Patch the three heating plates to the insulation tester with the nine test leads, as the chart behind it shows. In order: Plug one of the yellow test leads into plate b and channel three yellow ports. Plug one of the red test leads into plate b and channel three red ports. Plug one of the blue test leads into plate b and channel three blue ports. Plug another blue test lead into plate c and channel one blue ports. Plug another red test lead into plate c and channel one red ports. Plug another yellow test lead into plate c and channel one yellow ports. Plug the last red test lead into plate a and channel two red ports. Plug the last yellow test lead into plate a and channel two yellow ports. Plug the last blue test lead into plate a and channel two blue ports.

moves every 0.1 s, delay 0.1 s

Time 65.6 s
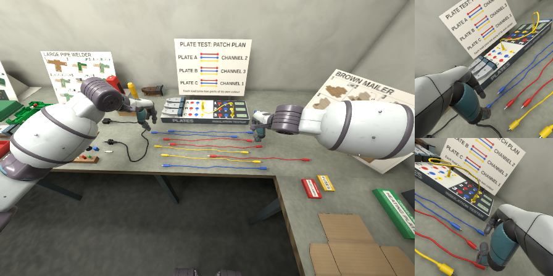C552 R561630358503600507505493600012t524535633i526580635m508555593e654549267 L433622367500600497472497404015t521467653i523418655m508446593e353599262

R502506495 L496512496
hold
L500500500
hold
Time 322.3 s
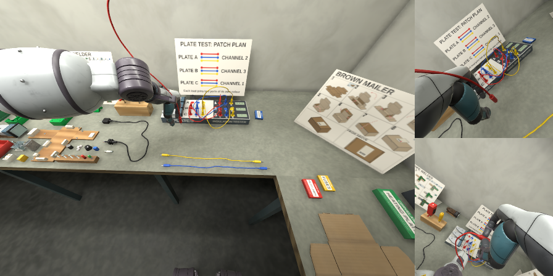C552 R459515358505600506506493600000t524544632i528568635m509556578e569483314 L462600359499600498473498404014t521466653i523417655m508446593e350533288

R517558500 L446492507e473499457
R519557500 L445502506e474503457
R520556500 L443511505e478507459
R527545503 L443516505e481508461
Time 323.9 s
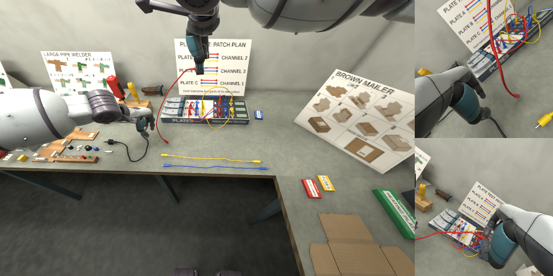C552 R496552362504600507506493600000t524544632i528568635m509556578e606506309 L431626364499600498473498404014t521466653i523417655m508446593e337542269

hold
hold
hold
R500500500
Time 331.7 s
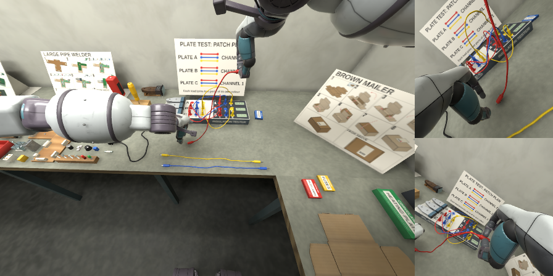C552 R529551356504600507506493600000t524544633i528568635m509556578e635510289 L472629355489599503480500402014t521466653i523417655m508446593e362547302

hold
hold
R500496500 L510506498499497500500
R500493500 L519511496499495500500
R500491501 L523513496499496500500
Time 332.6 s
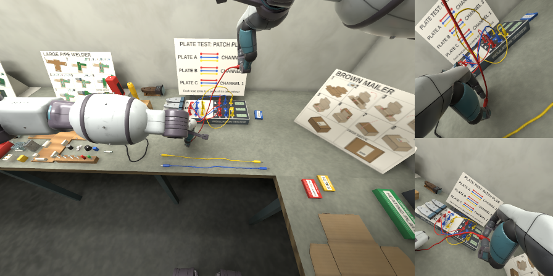C552 R529547356504600507506493600000t524544633i528568635m509556578e634509289 L480634353489599500485499401014t521466653i523417655m508446593e370552308

hold
hold
hold
hold
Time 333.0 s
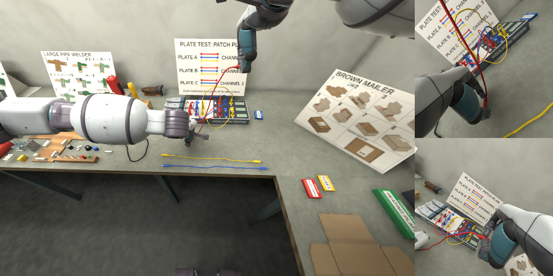C552 R529547356504600507506493600000t524544633i528568635m509556578e634509289 L480634353489599501485499401014t521466653i523417655m508446593e370552308

R499500500
hold
hold
hold
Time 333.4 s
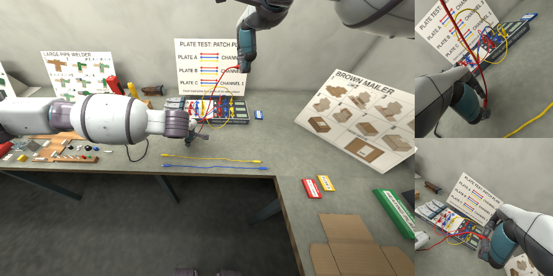C552 R528548356504600507506493600000t524544633i528568635m509556578e634509289 L480634353489599501485499401014t521466653i523417655m508446593e370552308

Lt500498500i500502500
Lt500495500i500505500
L501501500i500505500
Lt500496500i501506500
Lt500496500i501506500
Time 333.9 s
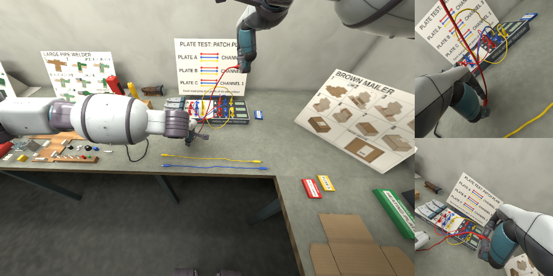C552 R528548356504600507506493600000t524544633i528568635m509556578e634509289 L481634353489599501485499401006t521461653i523423655m508446593e370552309

Li501506500
Lt500496500i501506500
Lt500496500i500506500
Lt500501500i500502500
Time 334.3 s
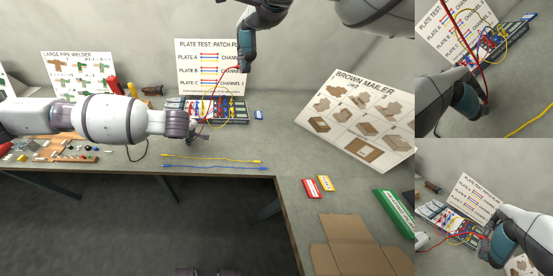C552 R528548356504600507506493600000t524544633i528568635m509556578e634509289 L481634353489599501485499401000t521458654i524429656m508446593e370552309

Lt501494498i501507497m500500499
Lt501488496i502512495m501501496
Lt502483495i503515494
Lm500500496
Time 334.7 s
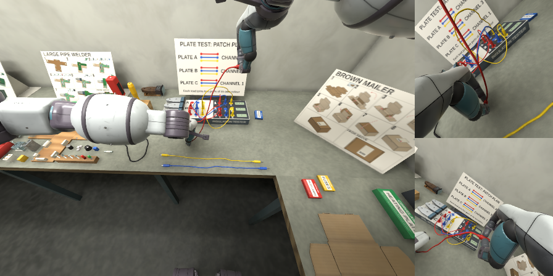C552 R528548356504600507506493600000t524544633i528568635m509556578e634509289 L481634353489599501485499401000t521457653i525431655m509447589e370552308

Lm500500496
Li502515494m500500496
Lm500500496
hold
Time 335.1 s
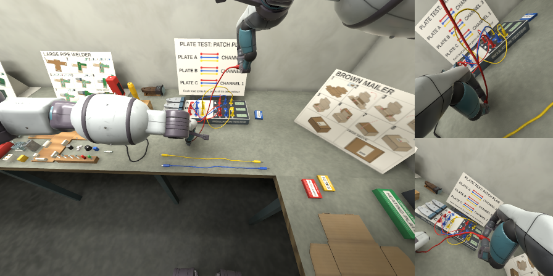C552 R528548356504600507506493600000t524544633i528568635m509556578e634509289 L481634353489599501485499401000t521457653i525431654m509446585e370552308

Lm500500496
hold
Lm500499497
R502508499 L500495500
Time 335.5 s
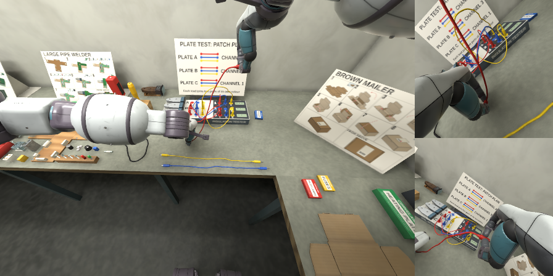C552 R528548356504600507506493600000t524544633i528568635m509556578e634509289 L481634353489599501485499401000t521457653i524431654m509446581e370552308

R506524498 L500485500e499489501
R511540497e512519494 L500475501m500499498e499484501
R515550497e514524492 L500469501499500499500e497482499
R515555497e515527491 L500467501499500497500e493484495
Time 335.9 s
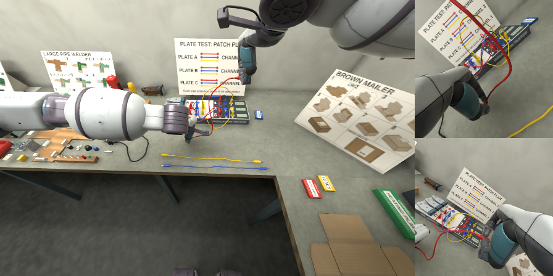C552 R532561355504600507506493600000t524544633i528568635m509556578e638515287 L481626354490599501485499401000t521457653i524431654m509444579e369547308

R515558496e515530490 L500468500498500493500e488487490
R514558496e514529490 L499470502498500490500e483491485
R515558496e513530489 L498473502498501487500e479494480
R515557496e512529489 L499476502498501486500e479495479
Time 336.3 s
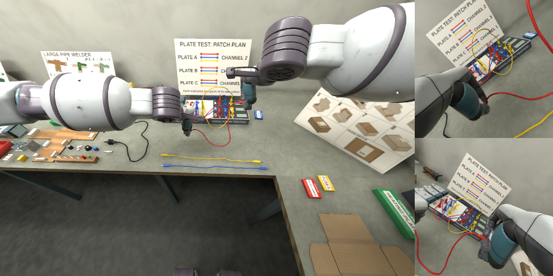C552 R538585353505600506506493600000t524544633i528568635m509556578e643527283 L481614354502600498484498401000t521457653i525431654m509444578e363543303

R515557496e511529488 L500479502497501486500e479496480
R515558496e510528489 L500480503497501486500e481497480
R516558497e510528488 L499480503497501486500
R515557497e508525489 L499480503497501485500
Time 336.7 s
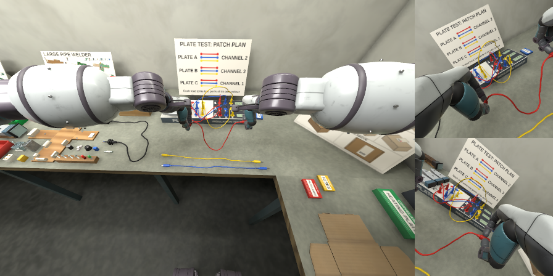C552 R545611352505600506506493600000t524544633i528568635m509556578e647539278 L482604355523597493482497402000t521457653i525431654m509444578e355541296

R515557496e507525489 L499481502497500485500
R514556496e505526490 L499481502498500486500
R513553497e504525491 L499483502498500487500
R509547498e501521495 L500485502498501489500
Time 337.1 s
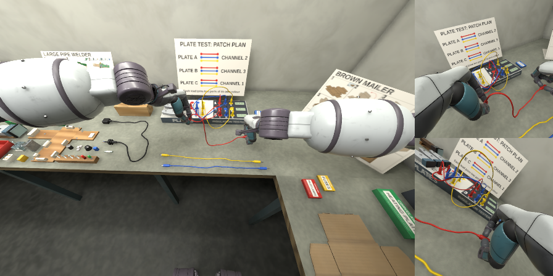C552 R550633351505600506506493600000t524544633i528568635m509556578e649549275 L482596355540591490481497402000t521457653i524431654m509444578e349541289

R505538499e499517498 L500489502498501491500
R501526499e498512500 L500492501499500493500
hold
hold
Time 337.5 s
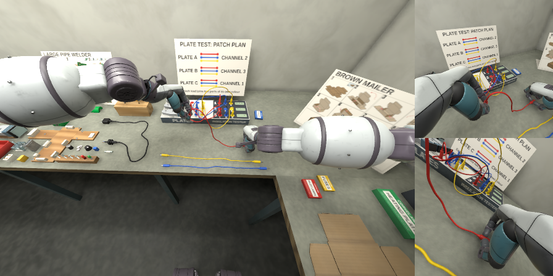C552 R551642350505600506506493600000t524544633i528568635m509556578e648554275 L483594356547588488481497402000t521457653i524431654m509444578e347541286

R500499500
L500500500
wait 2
Rt501506498i501493496
Rt500501500i500499500
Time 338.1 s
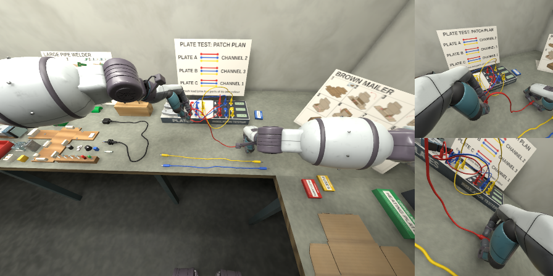C552 R551642350505600507506493600000t524544633i528568635m509556578e648554275 L483594356547588488481497402000t521457653i525431654m509444578e347542286

Rt500499500i500501500
hold
Rt500499499i500501499
hold
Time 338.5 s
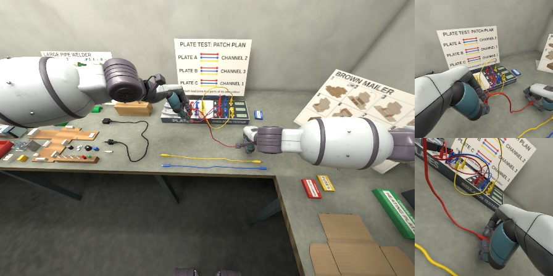C552 R551642350505600507506493600001t524542633i527570635m509556578e648554275 L483594356547588488481497402000t521457653i525431654m509444578e347542286

Rt501496500i500504500
Rt500494500i499509500m500499506
Rt500496501m500498509
Ri499505500m500498509 Lt503484495i503514495
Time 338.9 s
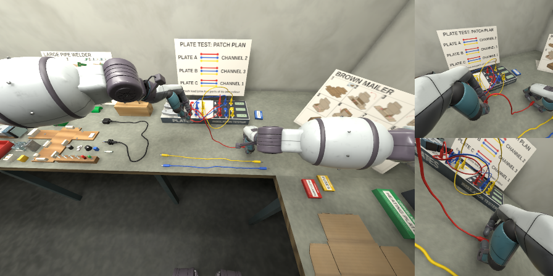C552 R551642350505600507506493600008t524537633i527576635m509555582e648554275 L483594356547588488481497402000t521457653i525431654m509444578e347542286

R504494500m499500507
R513482500i500500501m499501505
R520471500m500501504
R522469499
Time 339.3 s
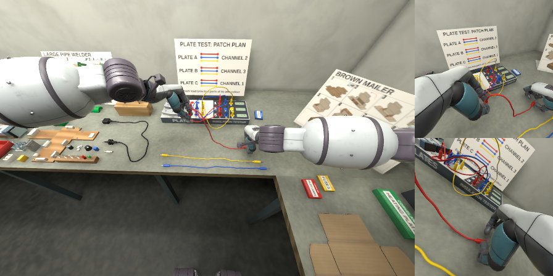C552 R554637350505600507506493600010t524537633i526579635m508554591e652551270 L483594356547588488481497402000t522457653i526431655m509444578e347541285

R517476499e512484484
R508488499
hold
hold
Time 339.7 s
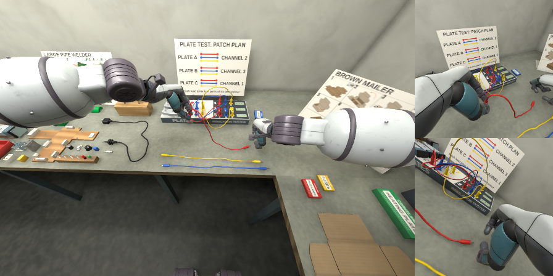C552 R559629349504600507506493600010t524537633i526579636m509555593e655547266 L483593356547588488481497402000t522457653i526431655m509444578e347541286

R500500501
hold
hold
Ri499501501
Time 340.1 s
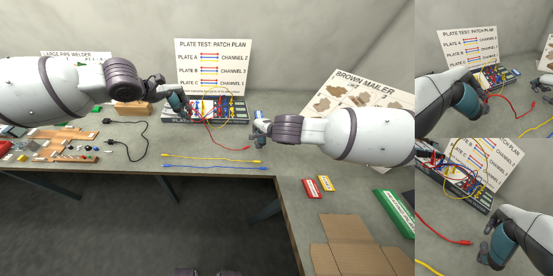C552 R559629350505600507506493600010t524537633i526579636m509555593e655546266 L483593356547588488481497402000t522457653i526431655m509444578e347541286

Rt501495507i498509510
Rt500480517i496527518
Rt502461519i497537516
Rt498459510i498536505
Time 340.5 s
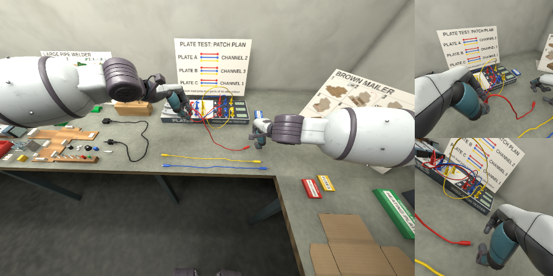C552 R559629350505600507506493600046t525515651i522608654m509555593e655546266 L483593356547588488481497402000t522457653i526431655m509444578e347541286

Rt498472501i500519499
Rt497487498i500510498
Rt498495499
hold
